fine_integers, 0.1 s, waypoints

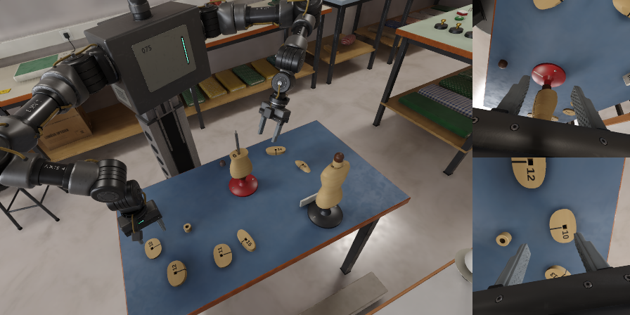R 416 -385 95, 1 0 -100, -21 -98 0, 67. L 449 156 163, -2 -44 -90, 100 -4 0, 62. Base. Camera 947 -413 809, -55 44 -71, 70 70 -11
41582,-38530,9516,-31230,3321,-83,6687,44869,15624,16320,20160,19354,-4682,6249,0,0,0

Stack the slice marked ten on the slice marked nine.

40532,-41052,5927,-31155,4392,-13,6687,42982,23887,12298,15879,27114,-68,6249,-95,-1,4
